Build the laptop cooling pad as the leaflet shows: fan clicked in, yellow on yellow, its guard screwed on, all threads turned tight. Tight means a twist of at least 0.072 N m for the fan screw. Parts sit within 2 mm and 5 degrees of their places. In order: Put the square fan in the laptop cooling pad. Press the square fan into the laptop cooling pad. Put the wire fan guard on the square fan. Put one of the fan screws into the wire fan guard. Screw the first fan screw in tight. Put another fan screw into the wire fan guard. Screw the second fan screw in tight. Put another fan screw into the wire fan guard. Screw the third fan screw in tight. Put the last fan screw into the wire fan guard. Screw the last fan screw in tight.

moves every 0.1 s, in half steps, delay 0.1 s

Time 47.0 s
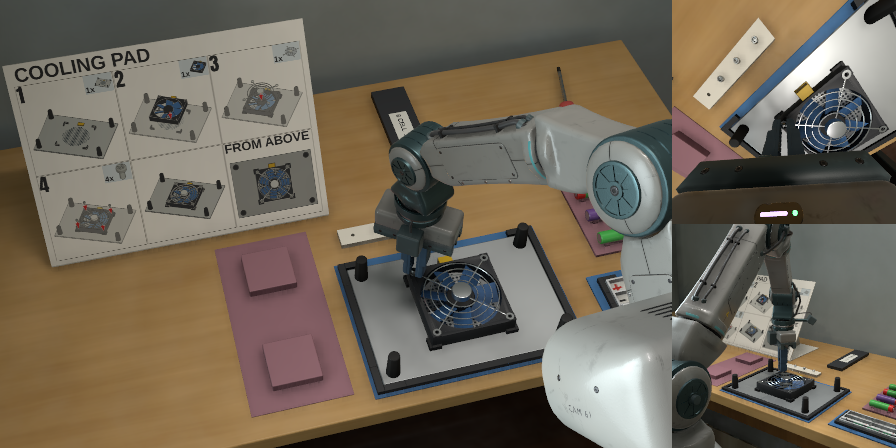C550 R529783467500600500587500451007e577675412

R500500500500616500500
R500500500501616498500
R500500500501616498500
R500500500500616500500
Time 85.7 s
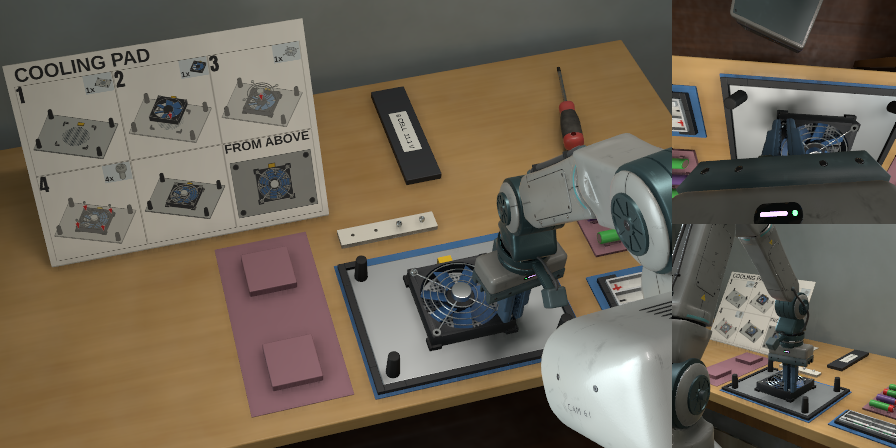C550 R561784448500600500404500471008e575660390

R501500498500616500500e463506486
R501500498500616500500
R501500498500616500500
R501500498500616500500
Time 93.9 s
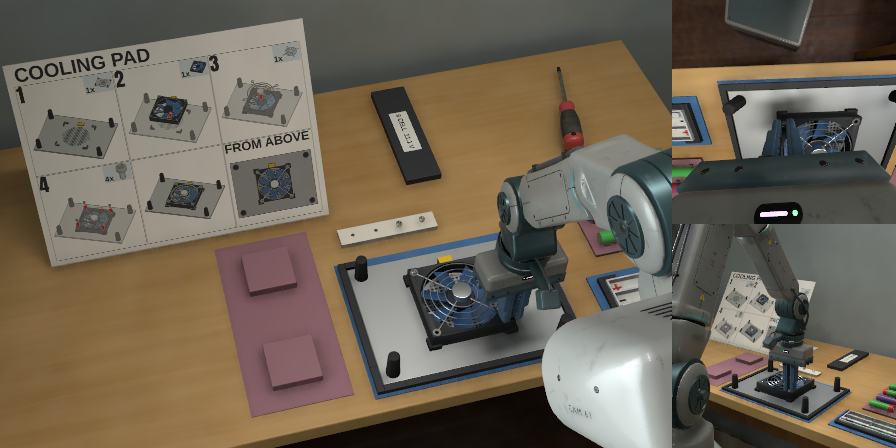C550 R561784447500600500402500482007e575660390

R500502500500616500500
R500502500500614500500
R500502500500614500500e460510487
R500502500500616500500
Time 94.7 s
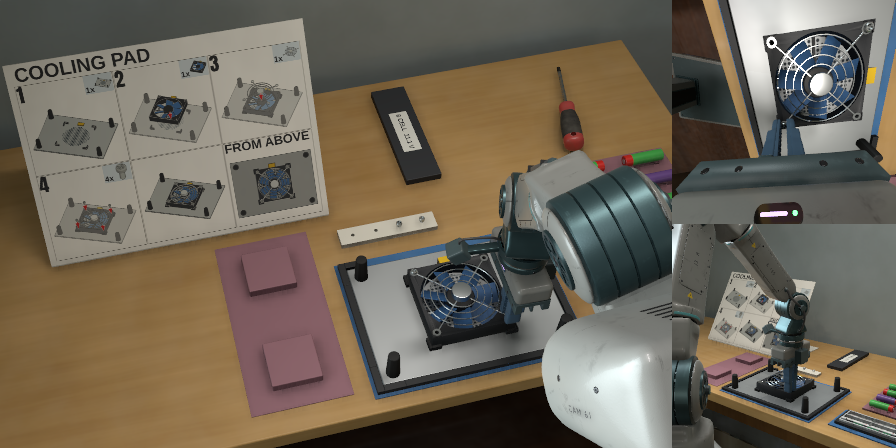C550 R561784447500600499490501600007e561664385

R500500500503616500500
R500500500502616501500
R500500500502616501500
R500500500500616500500
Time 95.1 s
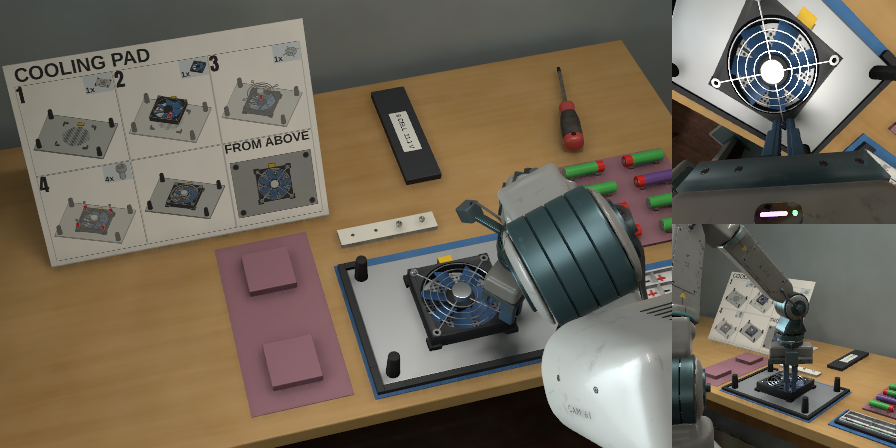C550 R561784448500600500567500574007e553667383

R500500500500612500500e447530487
R500500500501602498500
R500500500501566498500
hold
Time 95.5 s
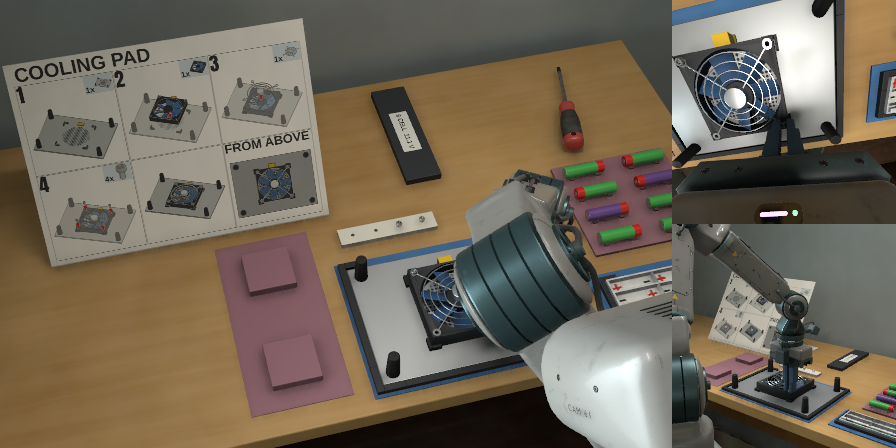C550 R561784448500600500600500508007e543672380

R500500500500504500500
hold
R500500500500500500510
R500500500500500500508
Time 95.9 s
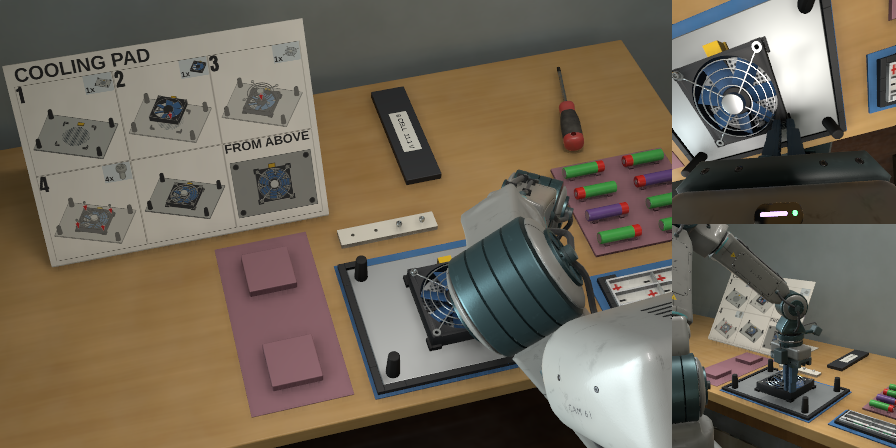C550 R561784448500600500600500502010e541673379

R500500500500492500500
R501500498500452500500
R503500500500412500500
R503500500498388499500
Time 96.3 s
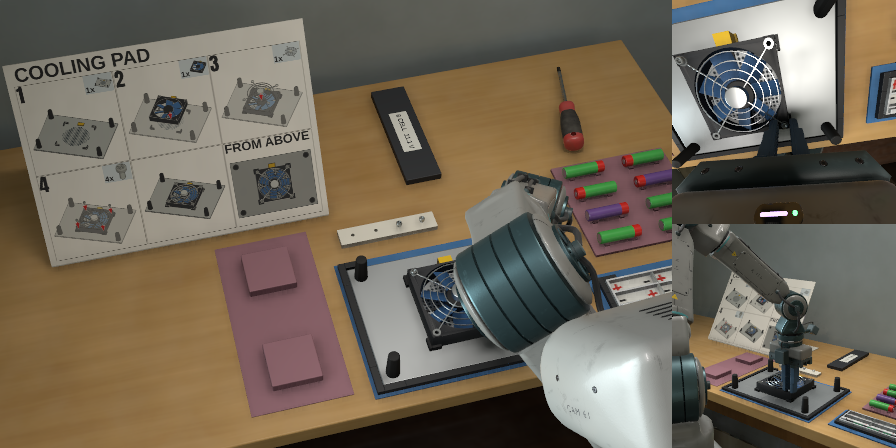C550 R561784447500600500597500524015e543672380

R500500500498384499500
R499500502500384500500
R500500500499384502500
R500500500497384500500
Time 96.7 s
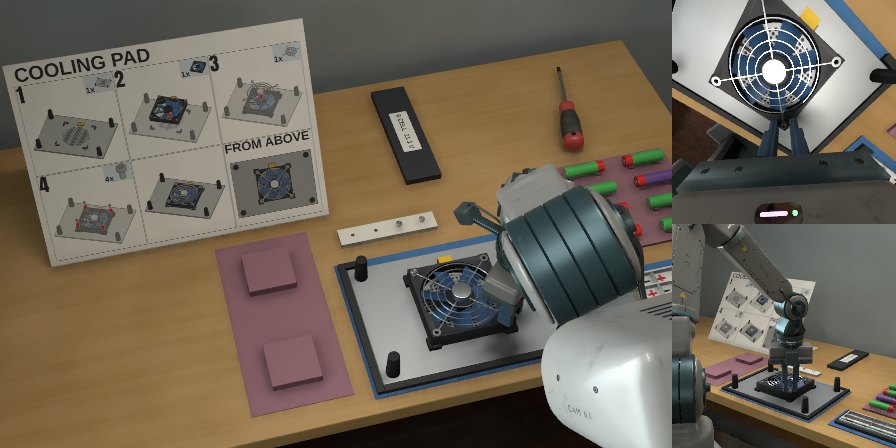C550 R561784448500600500548500588015e553667383

R500498500498384499500
R500498500500384500500e535488510
R501500498500384500500
R501500498500384500500
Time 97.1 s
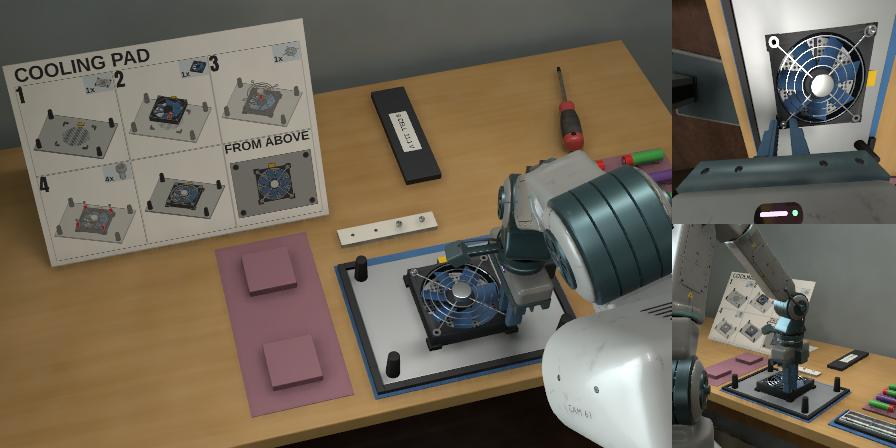C550 R561784448500600500467500595015e561663385

R500500500500384500500
R500500500498384499500
R500500500498384499500
R500498500497384500500
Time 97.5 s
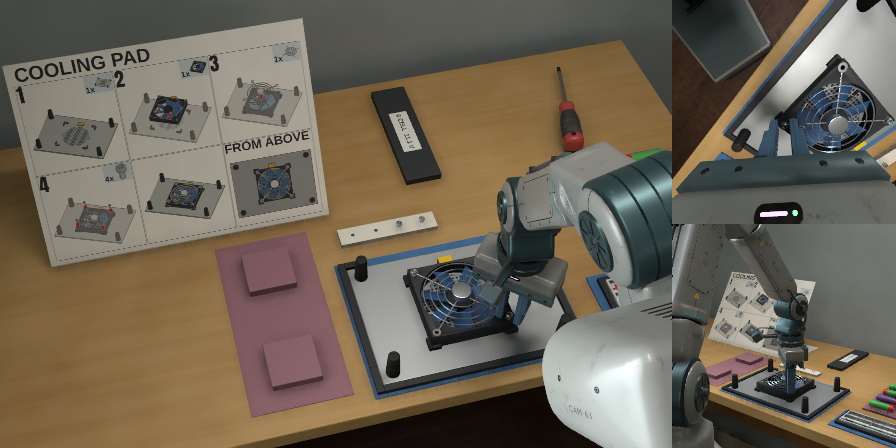C550 R561784447500600500408500539015e569661388

R502500501499386502500
R502500501500384500500
R500500500500384500500e524498508
R498498499500384500500
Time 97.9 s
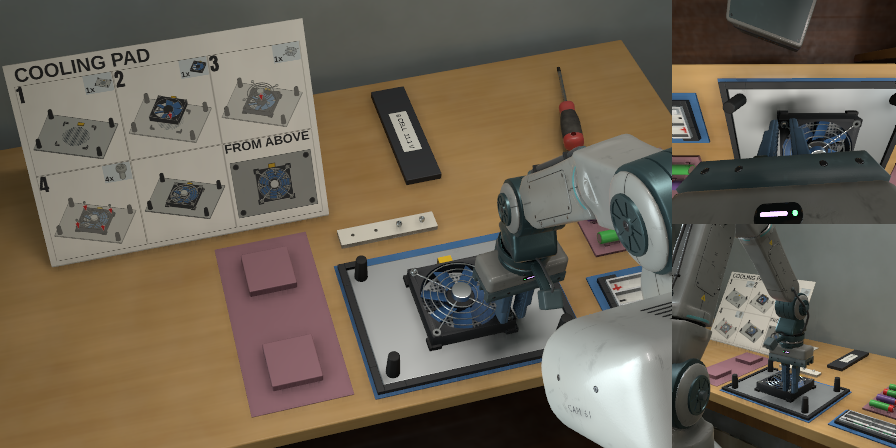C550 R561784448500600500409500458015e576660390

R500500500500384500500
R503500500500384500500
R501500498498384499500
R500500500500384500500
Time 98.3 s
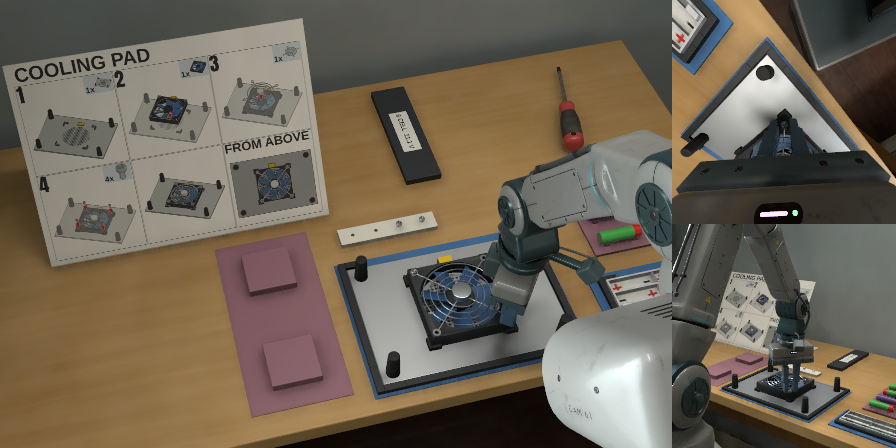C550 R561784448500600500469500405015e581660392

R500500500500384500500
R500500500500384500500
R500500500500384500500
R500500500500386500500e523502510
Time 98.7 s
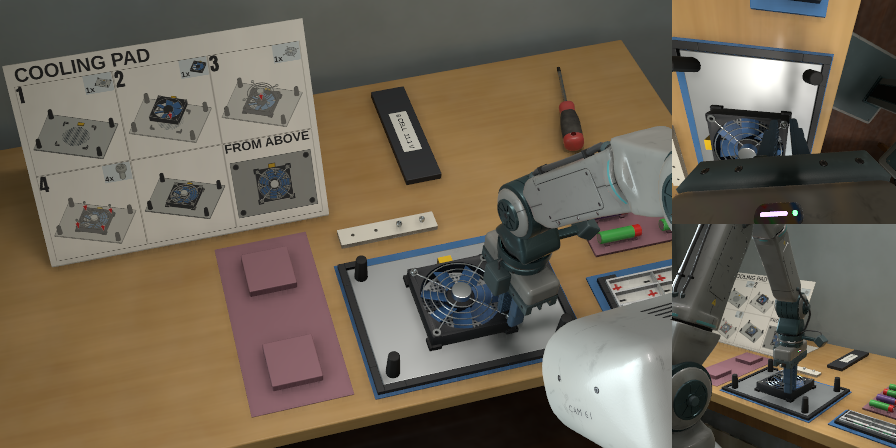C550 R561784448500600500550500413015e588660395

R500500500500386500500
R498500499500384500500
R500500500500384500500
R500500500500386500500
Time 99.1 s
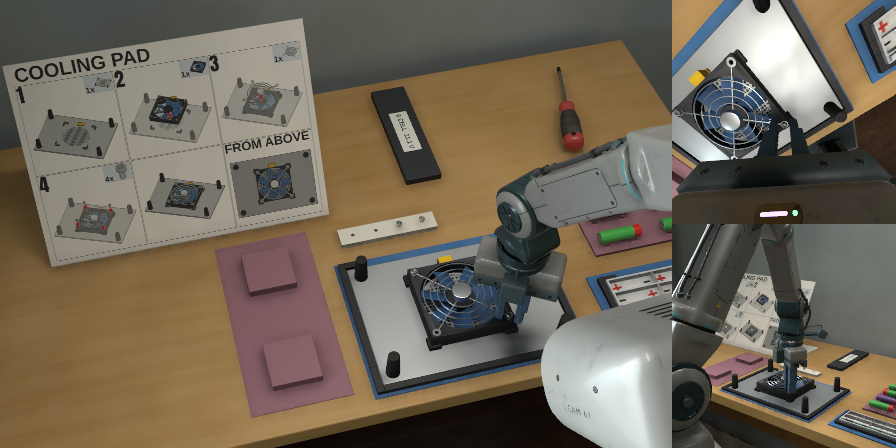C550 R561784448500600500598500478015e593661397

R500500500500396500500
R500498500500436500500
R500498500500476500500
R500500500
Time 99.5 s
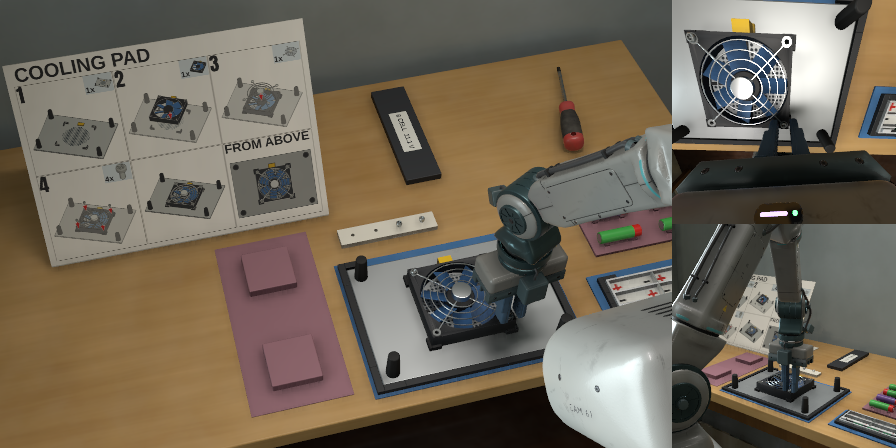C550 R561784448500600500593500536015e599662399

R500502500499500502485
hold
R500500500
hold
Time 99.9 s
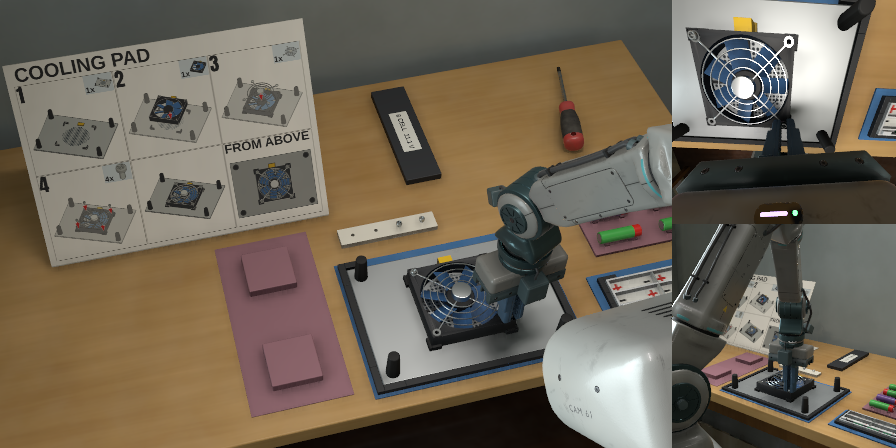C550 R561784448500600500593500537007e599662400

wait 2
R500500500500546500500
R500500500500592500500
R500500500501614498500
R500500500501616498500e459492484
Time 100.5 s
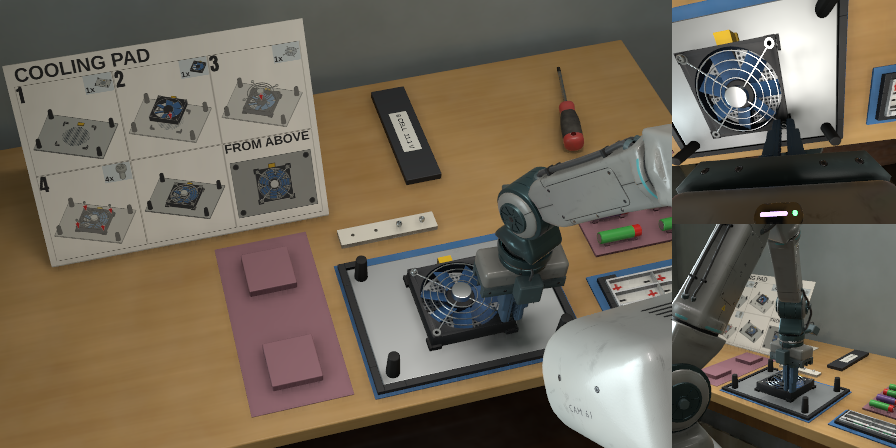C550 R561784448500600500600500507007e597662399

R500500500500616500500
R500500500500616500500
R500500500500616500500
R500500500500616500500
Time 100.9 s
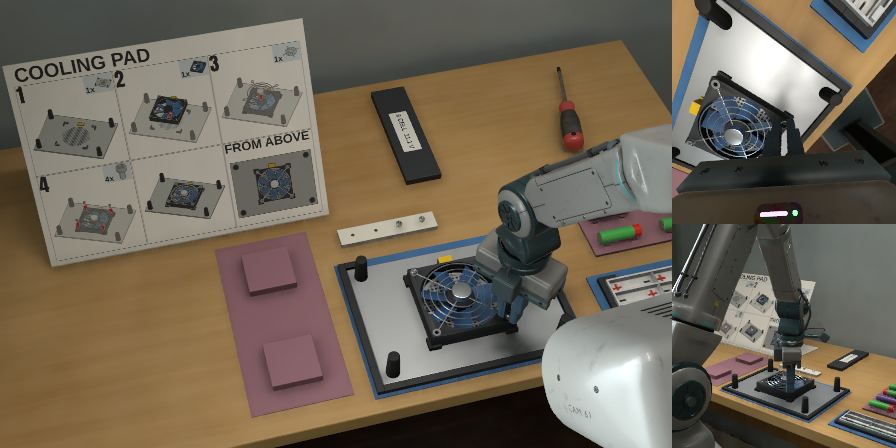C550 R561784448500600500572500431007e590660396

R500500500500616500500
R500500500500616500500
R500500500500616500500
R500500500500616500500
